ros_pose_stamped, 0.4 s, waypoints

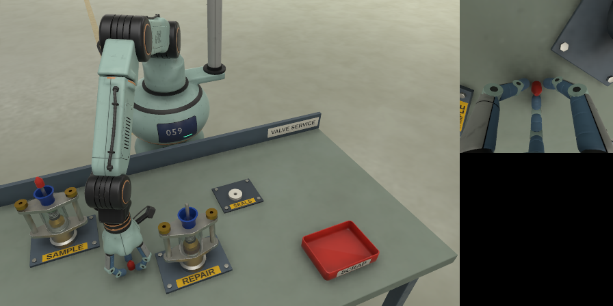R 552 -268 815, 1 -1 -100, 100 -2 1, 28, tips 0 -22 146, 19 11 147, -19 11 146. Base. Camera 1126 -243 1566, -73 31 -61, 40 92 0
pose: {position: {x: 0.5522, y: -0.2680, z: 0.8149}, orientation: {x: 0.713, y: 0.702, z: 0.001, w: 0.006}}
gripper: {position: 0.0277}
thumb: {thumb_x: 0.0000, thumb_y: -0.0218, thumb_z: 0.1465}
index: {index_x: 0.0191, index_y: 0.0106, index_z: 0.1466}
middle: {middle_x: -0.0189, middle_y: 0.0110, middle_z: 0.1465}
base: {forward: 0.0000, left: 0.0000, turn_left: 0.000}

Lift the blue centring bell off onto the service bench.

pose: {position: {x: 0.5516, y: -0.2674, z: 0.8806}, orientation: {x: 0.713, y: 0.702, z: 0.001, w: 0.006}}
gripper: {position: 0.0380}
thumb: {thumb_x: 0.0000, thumb_y: -0.0268, thumb_z: 0.1465}
index: {index_x: 0.0231, index_y: 0.0136, index_z: 0.1466}
middle: {middle_x: -0.0230, middle_y: 0.0131, middle_z: 0.1465}
